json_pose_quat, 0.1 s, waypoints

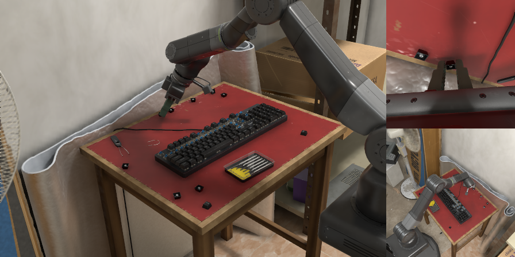R 785 68 27, 39 31 -87, -62 78 0, 17. Base. Camera -246 918 710, 63 -60 -49, -71 -71 -5
{"arm": {"position": [0.785, 0.068, 0.027], "rotation": [0.242, -0.318, 0.913, 0.083], "gripper": 0.017}, "base": [0.000, 0.000, 0.000]}

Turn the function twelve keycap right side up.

{"arm": {"position": [0.783, 0.066, 0.038], "rotation": [0.196, -0.349, 0.913, 0.074], "gripper": 0.015}, "base": [0.000, 0.000, -0.001]}
